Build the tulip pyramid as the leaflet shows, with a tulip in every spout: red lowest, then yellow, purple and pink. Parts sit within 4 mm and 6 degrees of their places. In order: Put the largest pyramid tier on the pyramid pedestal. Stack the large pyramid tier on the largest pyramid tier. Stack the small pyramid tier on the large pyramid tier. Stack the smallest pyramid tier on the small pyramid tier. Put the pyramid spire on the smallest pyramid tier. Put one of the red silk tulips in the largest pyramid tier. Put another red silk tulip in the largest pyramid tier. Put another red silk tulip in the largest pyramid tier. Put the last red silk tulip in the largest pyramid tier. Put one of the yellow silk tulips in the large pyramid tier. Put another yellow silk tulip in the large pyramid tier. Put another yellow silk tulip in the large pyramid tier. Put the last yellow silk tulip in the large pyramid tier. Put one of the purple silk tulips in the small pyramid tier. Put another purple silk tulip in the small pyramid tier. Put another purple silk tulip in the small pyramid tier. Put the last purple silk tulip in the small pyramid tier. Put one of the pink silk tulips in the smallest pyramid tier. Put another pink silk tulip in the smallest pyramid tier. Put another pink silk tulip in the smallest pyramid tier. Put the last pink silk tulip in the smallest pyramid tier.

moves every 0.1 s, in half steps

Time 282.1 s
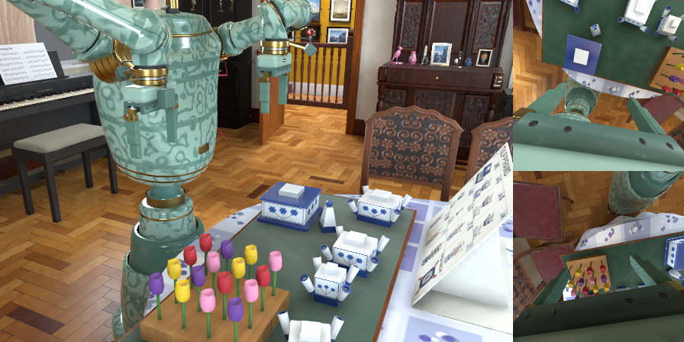C521 R450569457501600499541500591110e384484458 L512560515500600500459500409110e531505586

hold
L502500507
L506500516
R499498502 L513502533
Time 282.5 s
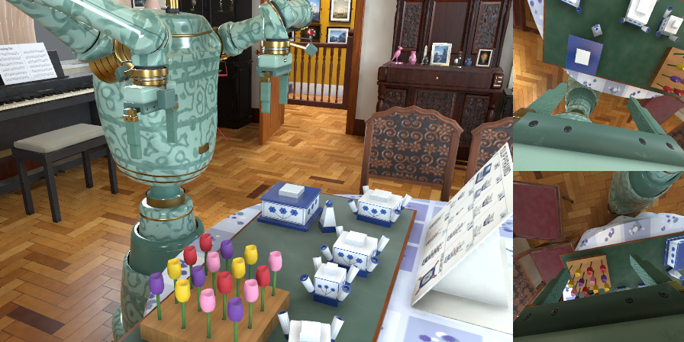C521 R450569456501600500541500591110e384484458 L513560518500600500459500409110e531505587

L523504550
L533506572
L539508588
L542510600
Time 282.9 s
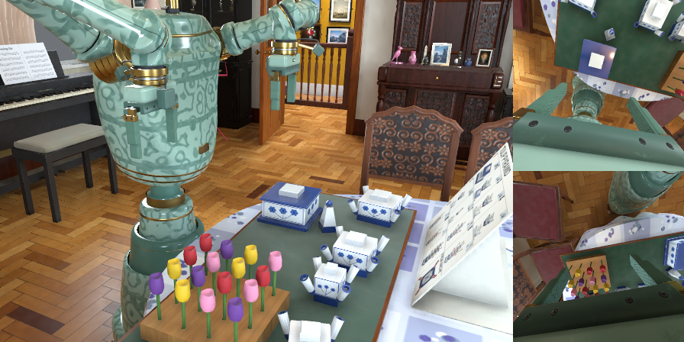C521 R450569457501600500541500591110e384484458 L520562534500600499459499409110e538505601

L542510604
L540510606
L538508605
L535508606
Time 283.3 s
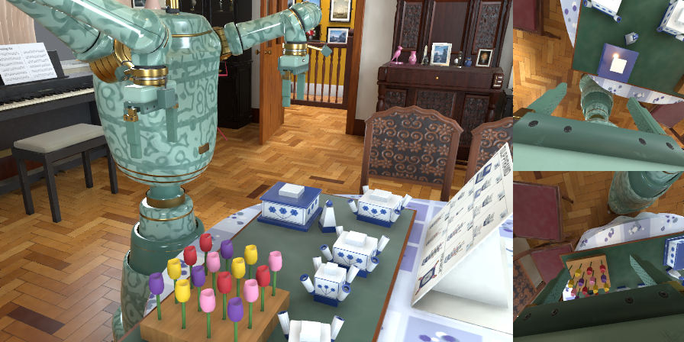C521 R450569457501600500541500591110e384484458 L528564555500600499459499409110e541507624

L533508608
L529510608502498501500
L526510610
L524508609
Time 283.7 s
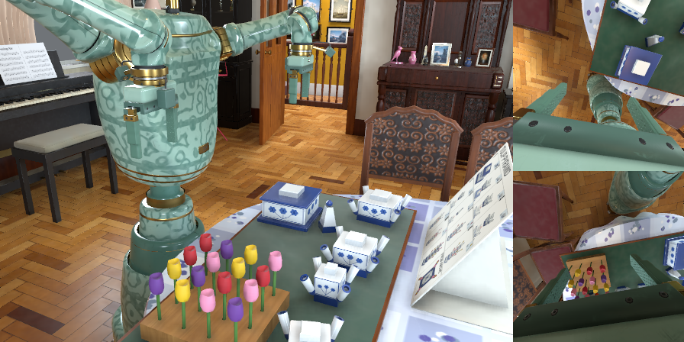C521 R450569457501600500541500591110e384484458 L534566578500600499460499408110e538509648

L524508609
L520508608
L518508608
L515508598
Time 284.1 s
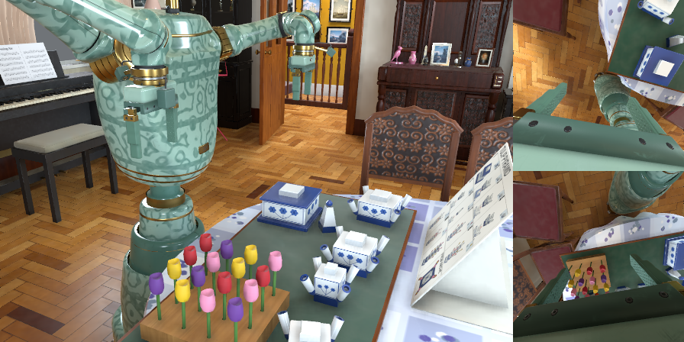C521 R450569457501600500541500591110e384484458 L538568601500600499460499408110e527514670

L512508587
L509504567
L508502552
L506502537
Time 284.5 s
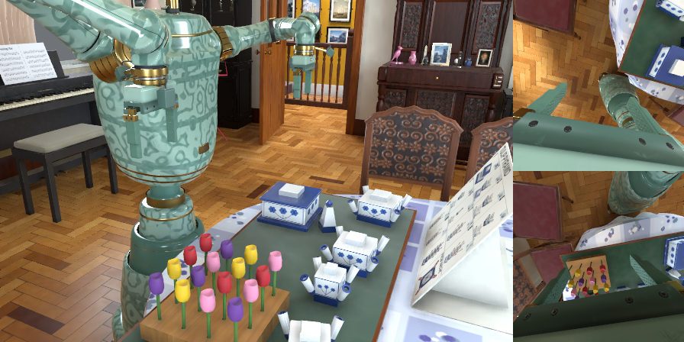C521 R450569457501600500541500591110e384484458 L540569614500600499460499408110e517520682

L505502526
L502500515
L500500506
hold
hold
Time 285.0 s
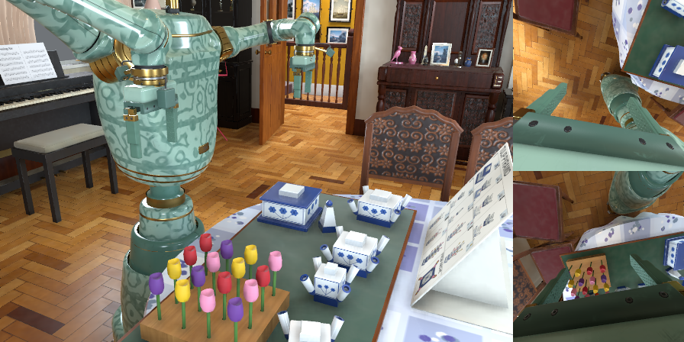C521 R450569457501600499541500591110e384484458 L541569617500600500460500408110e515521684

hold
B501500504
B502501516
B503501532
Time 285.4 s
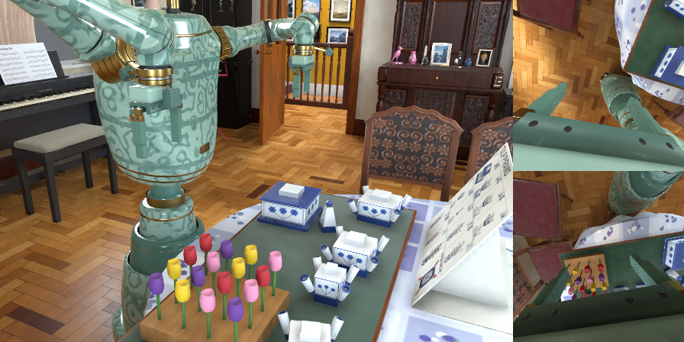C521 R454569457501600500538500593110e387484457 L540569620500600500463500407110e513521686

L501500502 B505502547
B507502558
B508503567
B508503571
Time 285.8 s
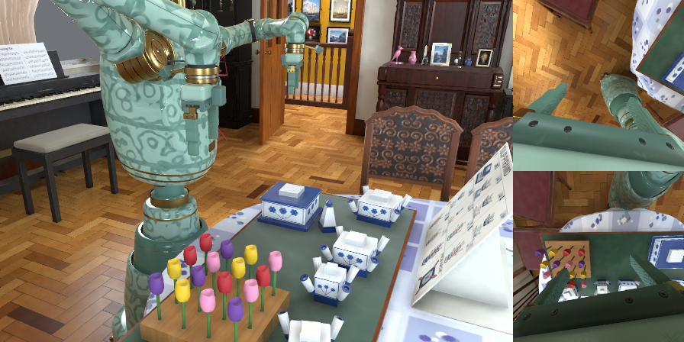C521 R478569464501600500521500598110e409484452 L533569639500600500480500402110e496521698

B509503572
B508502568
B507502560
B506502549
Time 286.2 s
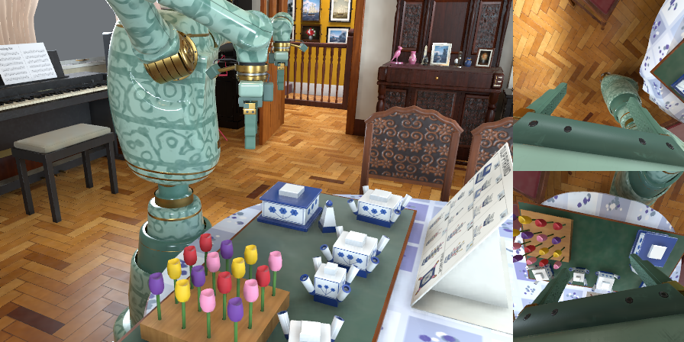C521 R501569475501600500502500600110e437484451 L522569658500600500499500400110e474521709

B504502535
B502501518
hold
hold
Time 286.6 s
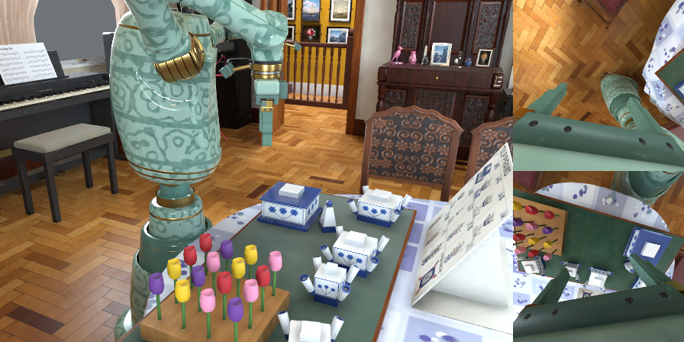C521 R506569479501600500497500600110e446484451 L519569662500600500503500400110e466521712

hold
hold
hold
R499500502
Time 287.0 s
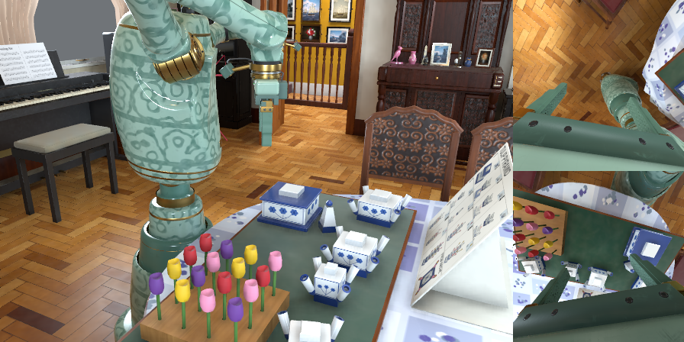C521 R506569479501600500497500600110e446484451 L519569662500600500503500400110e466521711

R502500507505504497500
R507502519514510496500e498510493
R514502531521516494500e497516489
R522502544529524492500e498524485
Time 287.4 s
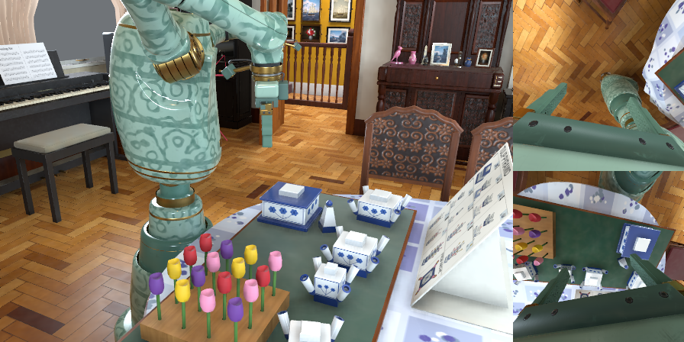C521 R508570484505599511506489599110e446486450 L519569662500600500503500400110e467521711

R532498555538532490500e494532479
R539492566549540489500e494538477
R547482574557546490500e495546476
R558468580567552493500e498556472
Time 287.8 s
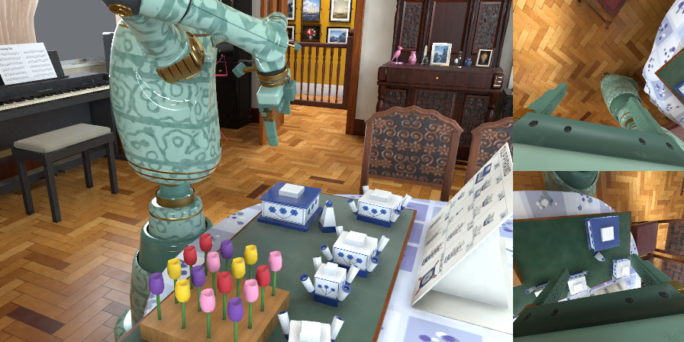C521 R517567498519589542532454583110e445494445 L519569662500600500503500400110e467521711

R569454579576558497500e502560473
R579438573583564501500
R585426565591568510500
R592418550597570518500
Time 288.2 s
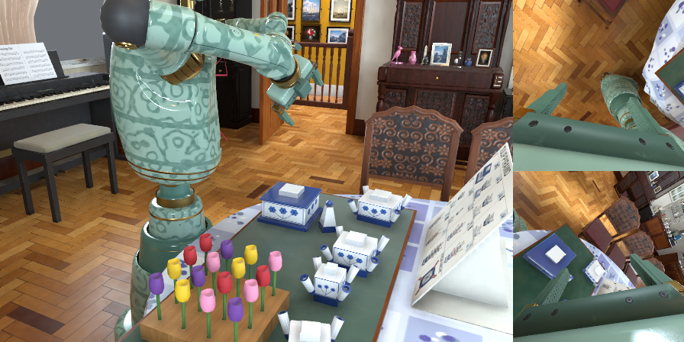C521 R534554513544553572561423520110e447507440 L519569662500600500503500400110e467522711

R599418531602570528500
R603424511608568538500
R605436497611566547500
R604458487611562555500
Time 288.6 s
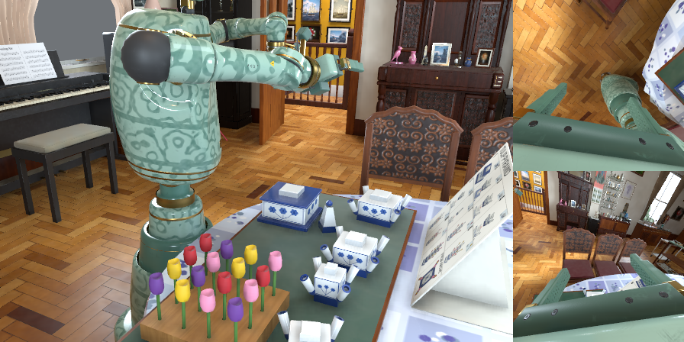C521 R555539515570513570569463438110e455522437 L519569662500600500503500400110e467521711

R601486484609560563500
R593514488604556570500e573564507
R580542498596550576500e577550514
R565564513588548578500e582538520
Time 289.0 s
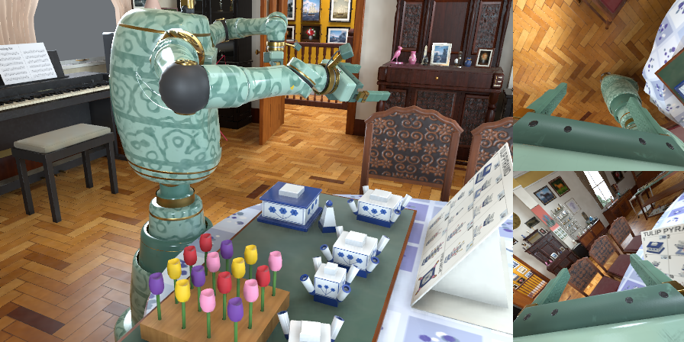C521 R574544513587512547536550421110e470535438 L519569662500600500503500400110e467521711

R546586528578546583500e586532527
R526596539567544584500e586522534
R508602544557542583500e581512536
R494600540549542583500e573506536
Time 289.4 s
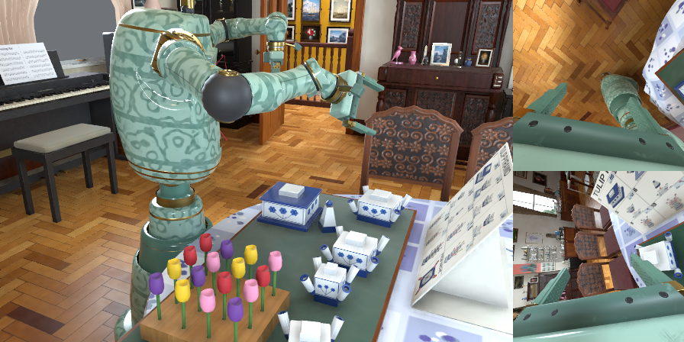C521 R579564522582546533471584454110e487540445 L519569662500600500503500400110e467521711

R488596534547544582500e568502539
R485588529546548578500e558500536
R482574526541552573500e554494537
R478562525536552569500e548494535
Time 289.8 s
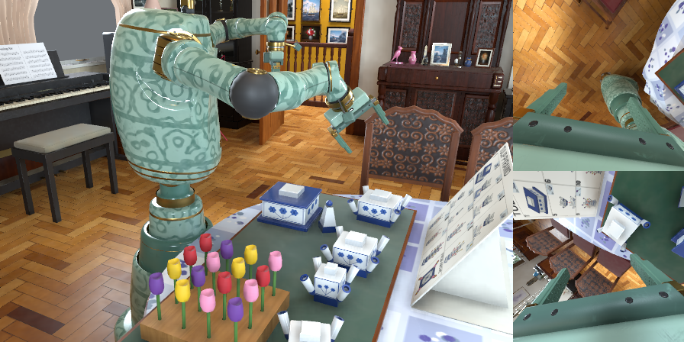C521 R576582527558577528420561499110e500540453 L519569662500600500503500400110e467521711

R476552524531550565500e542494533
R474542524527546558500e535494529
R475530522521542550500
R477522520514536544500
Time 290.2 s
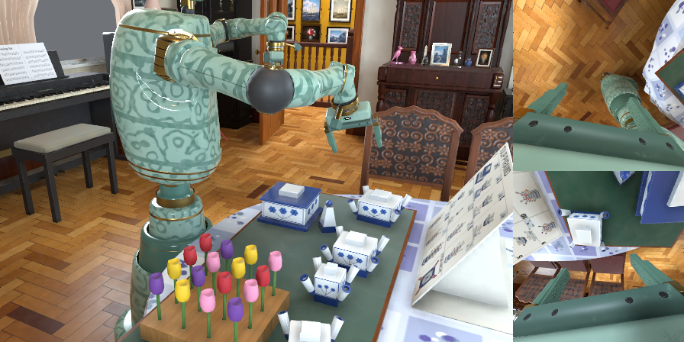C521 R571591532533590529409522536110e507539459 L519569662500600500503500400110e467522711

R480516519510530536500
R483510516508524529500
R486506511506518523500
R490504507502512513500
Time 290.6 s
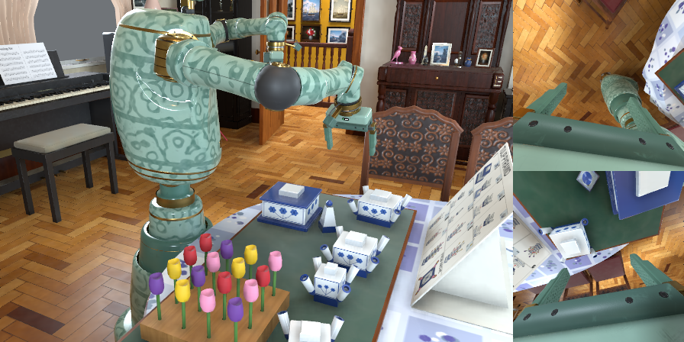C521 R568593535519594529414502552110e511538463 L519569662500600500503500400110e467521711

R494502505500506506500
hold
R500498500
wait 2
R507506498
